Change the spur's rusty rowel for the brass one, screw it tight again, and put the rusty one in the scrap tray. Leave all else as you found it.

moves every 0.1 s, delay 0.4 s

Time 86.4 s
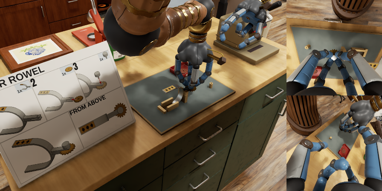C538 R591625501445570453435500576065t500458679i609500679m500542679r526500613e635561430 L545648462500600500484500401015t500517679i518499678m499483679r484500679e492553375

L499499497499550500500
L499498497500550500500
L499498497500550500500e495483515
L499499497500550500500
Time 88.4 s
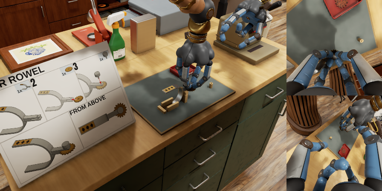C538 R591625501445570453435500576065t500458679i609500679m500542679r526500613e635561430 L545648462500600500563500578015t500518679i518500678m499483678r484500679e483516403

hold
hold
hold
L500498499i485502492m502516491
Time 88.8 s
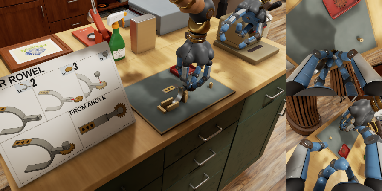C538 R591625501445570453435500576065t500458679i609500679m500542679r526500613e635561430 L545648462500600500563500578015t500518679i518500678m499483678r484500679e483516403

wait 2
Lt500493496i490502494m501511494r511500494
L500498499500498500500t500498499i497500499m500503499r503500499
L500498499500492500500t500501500i501500500m500499500r499500500
L500499499500485500500t500501500i501500500m500499500r499500500
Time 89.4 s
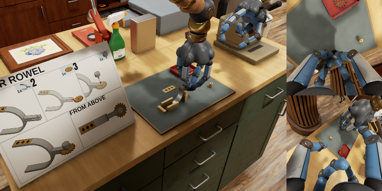C538 R591625501445570453435500576065t500458679i609500679m500542679r526500613e635561430 L545648462500600500563500578015t500518679i518500678m500483679r484500679e483516404

L499499498500472500500t500502499i502500499m500499499r498501499e501505497
L500499497500459500500t500503499i502500499m500498499r498501499e499513492
L500499498500453500500t500503500i503500500r497501500e498522486
L499500498500452500500i501500500r498500500
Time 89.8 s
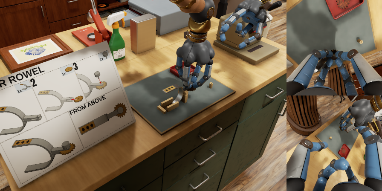C538 R591625501445570453435500576065t500458679i609500679m500542679r526500613e635561430 L545648462500600500556500583018t500519679i520500679m500481679r482500679e483517403

L499499498500453500500m500498500r498500500
L500499498501453500500
L500500498501452501500e504511493
L500499499500451501500i500500501
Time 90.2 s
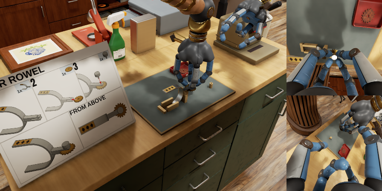C538 R591625501445570453435500576065t500458679i609500679m500542679r526500613e635561430 L545648462500600499496501600023t500522679i522500678m500479678r479500679e482522400

L500499499500450500500r499500500
L500500498500450500500e504513492
L499499498500451500500
L499499498500451500500
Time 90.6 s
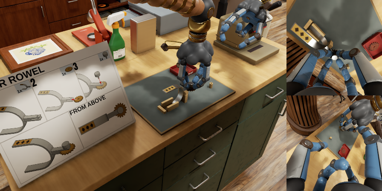C538 R591625501445570453435500576065t500458679i609500679m500542679r526500613e635561430 L545648462500600500430500571025t500523679i522500678m500478678r478500679e481528395

L500499498500450500500e507513492
L500500498500450501500
L500499499500451501500
L500499498501451500500e508513491
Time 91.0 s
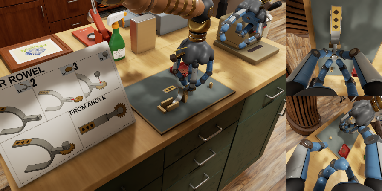C538 R591625501445570453435500576065t500458679i609500679m500542679r526500613e635561430 L545648462500600499400501502025t500523679i522500679m500478678r477500679e482534390

L500499498501450500500
L500500499500450500500
L499500498500450501500e511512493
L499499498500451501500
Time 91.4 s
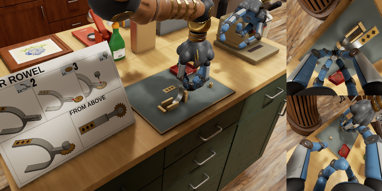C538 R591625501445570453435500576065t500458679i609500679m500542679r526500613e635561430 L545648462500600499427500432025t500523679i522500679m500478678r477500679e484541385

L500499499501451500500
L500499498501450500500e512511492
L500499498500450501500
L500499499500451501500
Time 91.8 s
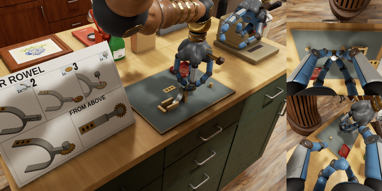C538 R591625501445570453435500576065t500458679i609500679m500542679r526500613e635560430 L545648462500600499496499400025t500523679i522500679m500478678r477500679e487547380

L501500498501451500500e513510493
L499499498501451501500
L499499498500466501500
L500500498500486500500
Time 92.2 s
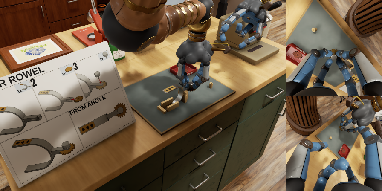C538 R591625501445570453435500576065t500458679i609500679m500542679r526500613e635560430 L545648462500600499567499426025t500523679i522500679m500478678r477500679e492552375

hold
hold
hold
hold
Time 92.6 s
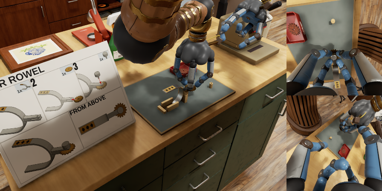C538 R591625501445570453435500576065t500458679i609500679m500542679r526500613e635560430 L545648462500600499597500476025t500523679i522500679m500478678r477500679e497556371

hold
hold
L499499497
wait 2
Lt500499500i498500499
L500499499500501500500t500495500i494500500m500504501r504500501
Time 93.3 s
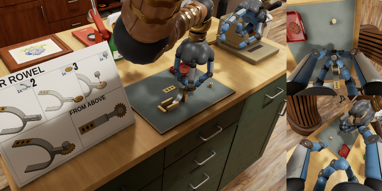C538 R591625501445570453435500576065t500458679i609500679m500542679r526500613e635560430 L545648462500600499597500477025t500523679i522500679m500478678r477500679e497557371

Lr504500500
Lt500495500i500500499m500505500r505500500
L499500498501502500500t500499500i502500499m500506500r506500500
L499500498501504500500m500502499r505500500
L499499498500508500500t500497498i497500499m500504498r503500498
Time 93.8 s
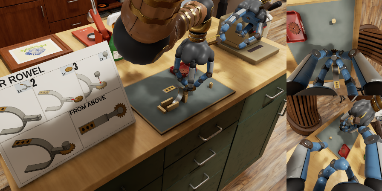C538 R591625501445570453435500576065t500458679i609500679m500542679r526500613e635560430 L545648462500600499597500476021t500520679i520500680m500479679r479500679e497557371

L500499498500515500500t500492496i490500496m500509495r507499495e496494509
L500500499500530500500t500489495i486500494m500514493r511499493
L499499499500543500500i488501494m500514492
L499499498500549500500t500490495i487501494m501515492r513499493e488487514
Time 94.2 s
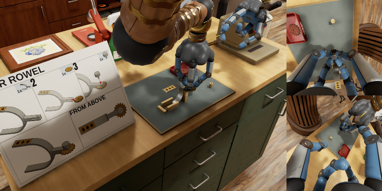C538 R591625501445570453435500576065t500458679i609500679m500542679r526500613e635560430 L545648462500600500596500471018t500519680i521500679m500482680r483501680e497557371

L499499498500550500500t500489494i486502492m501517490r515499491
L500499499500550499500i485502492m501518490
L500499499500550499500e491484515
L500499498500550500500
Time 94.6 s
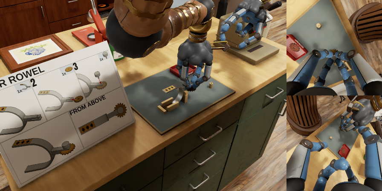C538 R591625501445570453435500576065t500458679i609500679m500542679r526500613e635560430 L545648462500600500569500427015t500517679i518499678m499482679r483501679e494554373

L500499498500550500500
L500499498499549500500e494484516
L500499498499549500500
L500499498500550500500
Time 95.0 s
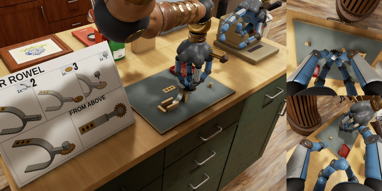C538 R591625501445570453435500576065t500458679i609500679m500542679r526500613e635560430 L545648462500600500498500400015t500517679i518499678m499483679r484501678e488549378

L500499498500550500500e496484514
L499499498500550500500
L499499498500550500500
L499499498499550500500e499484513
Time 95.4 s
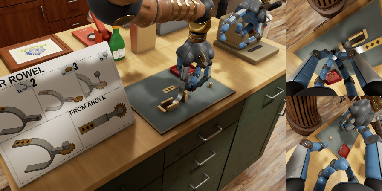C538 R591625501445570453435500576065t500458679i609500679m500542679r526500613e635560430 L545648462500600500429500430015t500517679i518499678m499483679r484501678e484542384

L500499498499550500500
L500499498500550500500
L500499498500549499500e501486511
L499499498500548499500i486503493m503517490
